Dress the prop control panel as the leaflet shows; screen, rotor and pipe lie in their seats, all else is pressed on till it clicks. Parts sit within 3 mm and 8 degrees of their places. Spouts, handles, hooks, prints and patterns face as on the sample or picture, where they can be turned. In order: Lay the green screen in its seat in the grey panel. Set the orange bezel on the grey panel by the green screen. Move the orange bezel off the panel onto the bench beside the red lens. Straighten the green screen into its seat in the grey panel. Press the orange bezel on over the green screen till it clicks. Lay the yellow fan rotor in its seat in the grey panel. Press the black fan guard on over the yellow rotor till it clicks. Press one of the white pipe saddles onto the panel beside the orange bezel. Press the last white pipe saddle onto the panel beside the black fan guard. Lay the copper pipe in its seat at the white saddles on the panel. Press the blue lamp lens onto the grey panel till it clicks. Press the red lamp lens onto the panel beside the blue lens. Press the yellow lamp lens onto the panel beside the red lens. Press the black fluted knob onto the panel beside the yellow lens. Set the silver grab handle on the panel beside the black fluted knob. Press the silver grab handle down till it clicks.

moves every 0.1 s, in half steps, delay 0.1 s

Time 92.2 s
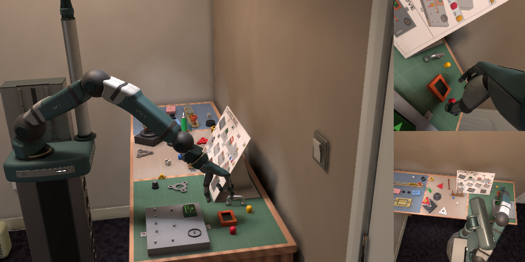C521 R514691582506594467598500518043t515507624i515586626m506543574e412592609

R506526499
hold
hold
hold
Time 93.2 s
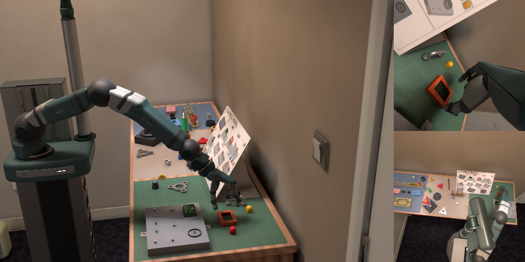C521 R518699582506594466598500518043t515507624i515586626m506543574e415599609

R501548502500500500500
R500540502
R500534502
hold
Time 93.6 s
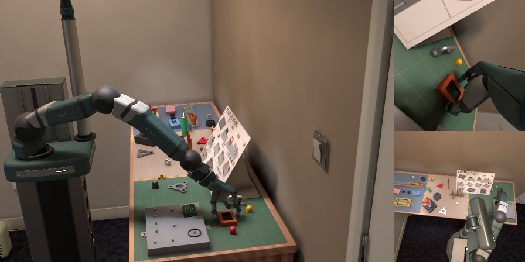C521 R518708583506594467598500518043t515507624i515586626m506543574e418605608

R500506500
hold
hold
Rt500506500i500497499
hold
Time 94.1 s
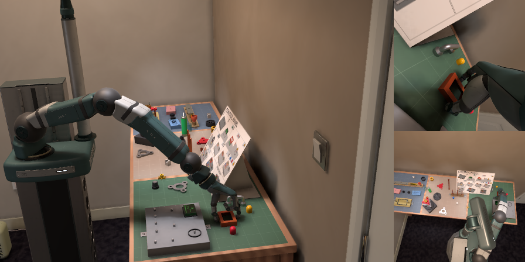C521 R518710583506594467598500518043t515507624i515586626m506543574e418607608

Ri500496500
Rt500504500i500494500
Rt500504500
Rt500499500i500499500
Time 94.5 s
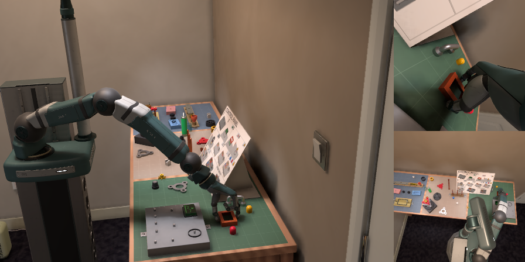C521 R518710583506594467598500518035t515512624i515581625m506543574e418607608

Rt501505500i501496500
Rt501510499i501491499m500500497
Rt500514499i501487499
Rt500513499m500500497
Rt500514499i501486499m500500497
Rm500500497
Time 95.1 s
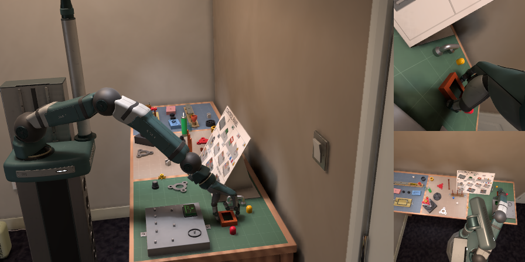C521 R518710583506594467598500518033t515514624i515580625m506544571e418607608

Rt501514498m500500497
Rm500500497
hold
R500488500t502522496i503478496m500500497
R500468500t503534492i504467491
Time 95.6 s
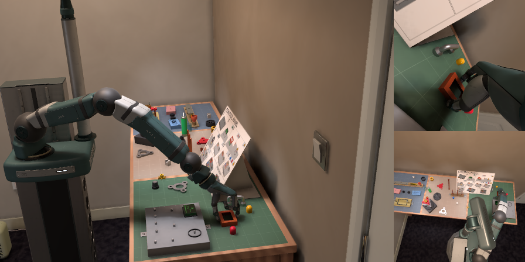C521 R518710583506594467598500518033t515514624i515580626m506544567e418607608

R494440501t503534491i504466490m500501498
R483420502t503535491i503465490m500501498
R462418505
R434434508t503535490
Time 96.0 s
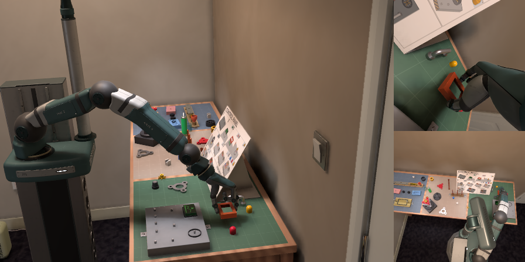C521 R517699583506594467598500518032t515515624i516579625m506544564e415599609

R413454511
R404468513
R402480515500502500500
R402486515
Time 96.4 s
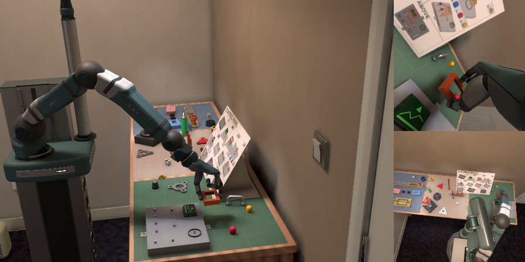C521 R501689585507594466598500518032t515515624i514579625m506545563e404581611

R421502511
R453524507500500502500
R481532502
R494520501
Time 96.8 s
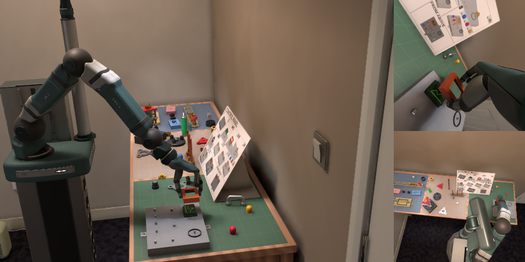C521 R485689588507594466599499517032t515515624i514579625m506545563e397573612

R498506500
hold
hold
R500500500
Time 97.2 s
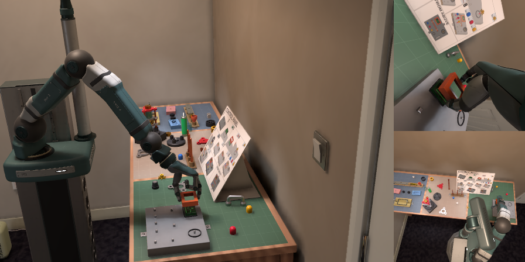C521 R485691588506594466599500517032t515515624i514579625m506545563e398574612

hold
hold
hold
R500520500
R498538500500500502500
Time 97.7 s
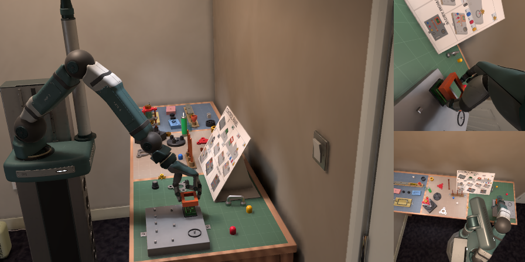C521 R485692588506594466599500517032t515515624i514579625m506545563e398574612

R498544500
R500536500
R500528500
R498526500
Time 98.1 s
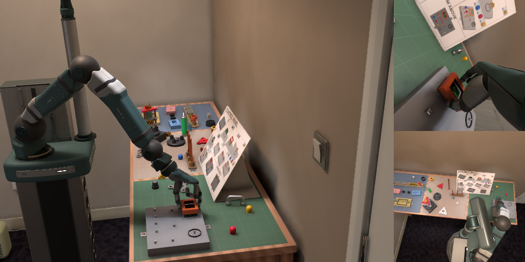C521 R485700587505594466598501517032t515515624i514579625m506545563e402578611

R500516500
hold
hold
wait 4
R500514500
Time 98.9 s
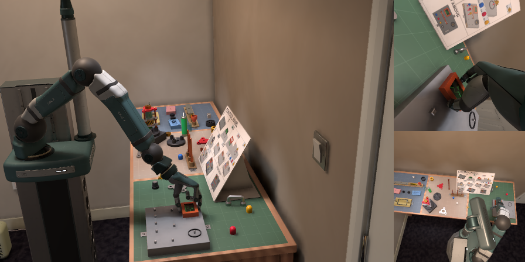C521 R485702587506594466598500517032t515515624i514579625m506545563e404580610

R500524500
R498534500
R498540500
R498540500
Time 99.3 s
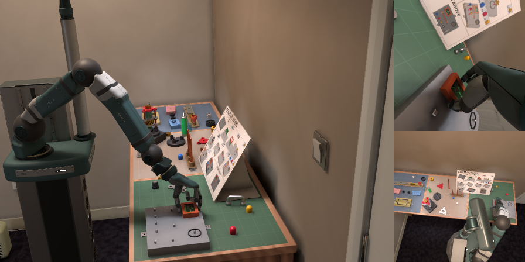C521 R485703588507594465598499517032t513514624i513578625m506545563e404581610

hold
hold
R500526500
R500514500
R500504500
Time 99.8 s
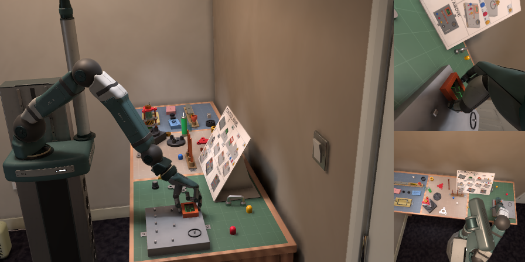C521 R485703588506594465598500517032t513514624i513578625m506545563e404582610

R498494500
R498494500
hold
hold
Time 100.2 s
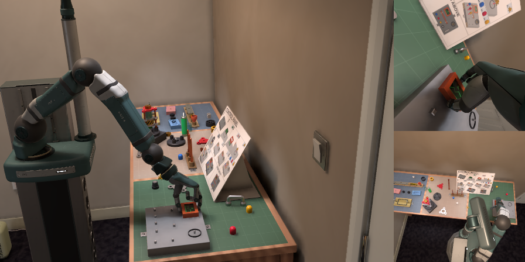C521 R485703587506594466598501517032t515515624i515579625m506545563e403581610

Rt501518497i502482497
Rt501500500i500499500
Rt500498500i500502500
Rt500496500i500504500
Rt500491500i500508500m500499503
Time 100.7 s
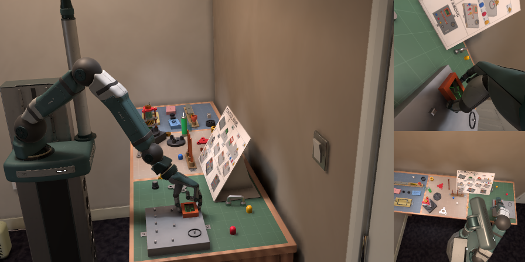C521 R485702587506594466598501517036t515512624i514582625m506545563e403580610

Rt500492500i501509500m500500506
Rt500496500i501504500m500498507
Rt500501500i501499500m500500506
Ri500498500m500500505
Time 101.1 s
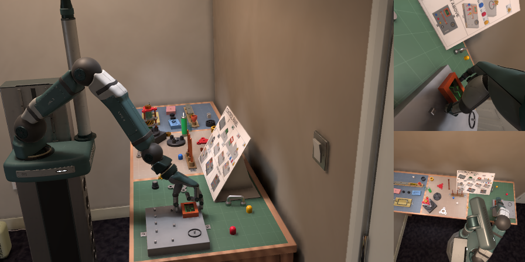C521 R485702587506594466598501517046t515505624i515589625m506543569e403580610

hold
Rm500500503
hold
hold
R500474500
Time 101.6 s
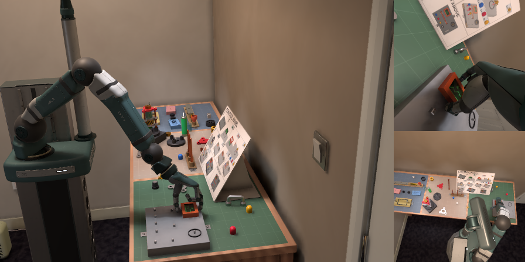C521 R485702587505594466598501517043t515507624i515587625m506543574e403580610

R499448504t500506500i500494500
R497424522505502497500t500512500i500488500
R493422544511508497500t500512500i500488500
R488448573520512495500t500510500i500488500
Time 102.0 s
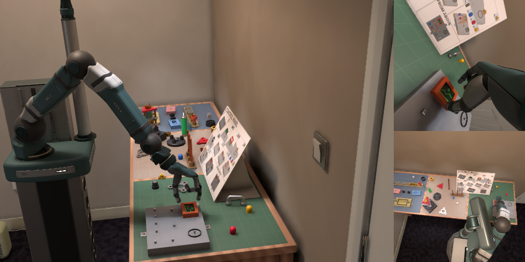C521 R484691590506594468599499516032t515514624i515579625m506543574e399575612

R481480594527516492500t500509500i500490500
R477500603531520491500t500508500i500495500
R472504604533520492500t500498500
R466508603532520494500t501506499i501490498m500500498
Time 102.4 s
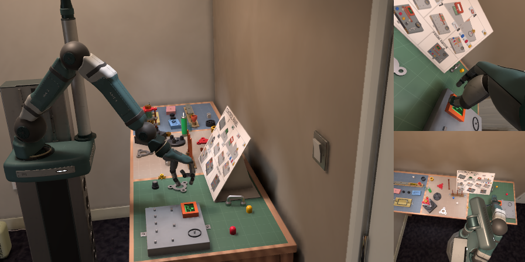C521 R480687609509599485600492504017t515525624i515569626m506543574e393568619

R462506602534518494500t500503500i500498500m499500500
R459506599534518494500t501508498i501493498m500500499
R456506594534518496500t499501501i499503501m500500501
R451508591534518496500
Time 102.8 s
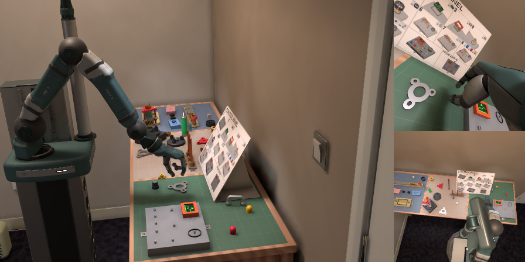C521 R472688630513599508599488488010t516529623i516563624m506543574e390565626

R449508588535518498500t499498501
R446508586535518498500
R443508581535516500500
R440510576534516502500
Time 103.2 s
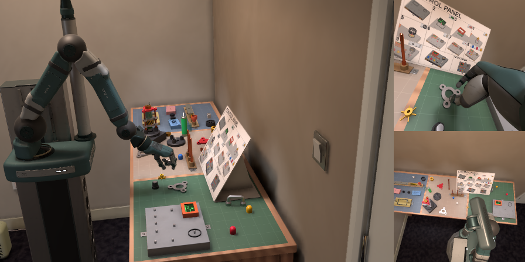C521 R462690648516594530596492473013t515527624i515566626m506543574e387564632

R442516568533514502500
R459532548522510501500
R479542526512504501500
R493532511
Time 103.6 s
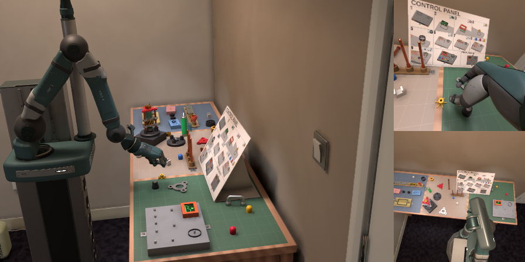C521 R452694659518587546593499464013t515527624i515567626m506543574e388565637

R497512503502500500500
hold
hold
hold
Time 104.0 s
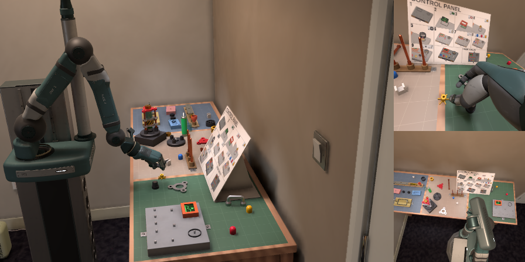C521 R451697660518587547593500464013t515527624i515567626m506543574e392568639

hold
R500500500
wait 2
R506516516498494501500
R510534533493488502500
